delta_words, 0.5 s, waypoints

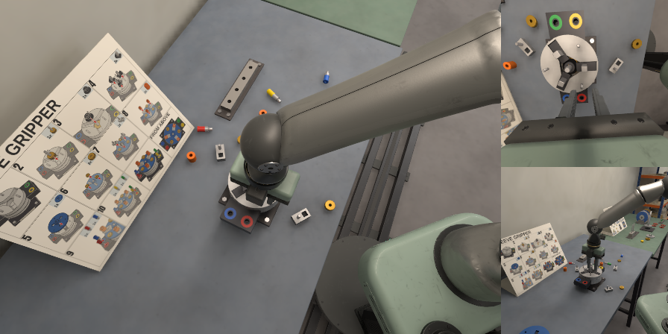R 27 551 175, 0 100 0, 91 0 -41, 29. Base. Camera 686, 1 92 39, 100 -1 0

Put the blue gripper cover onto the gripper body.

R left 72 up 5 near 132 ccw 6 open 8 B500500500
